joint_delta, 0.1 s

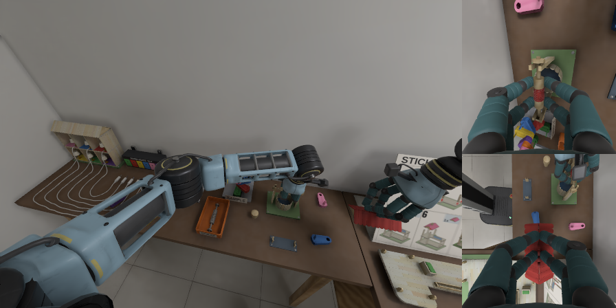R joints 61 58 -47 96 96 -99 30, 482 -258 207, -3 36 -93, 100 9 0, 0, tips 19 -6 130, 19 7 130, -19 8 131, -19 -9 131. L joints 75 -1 -83 66 -125 83 -110, 565 -58 99, 34 2 -94, -94 -6 -34, 10, tips 19 12 131, 19 -13 131, -19 -13 131, -19 14 131. Torso joints 695. Base. Camera 135 23 604, 72 23 -65, 30 -95 0

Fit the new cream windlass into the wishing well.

Rt500503499i500496498m500495498r500505498 L494500495498496493501490t500487494i500520490m500519491r500482492 B500500500
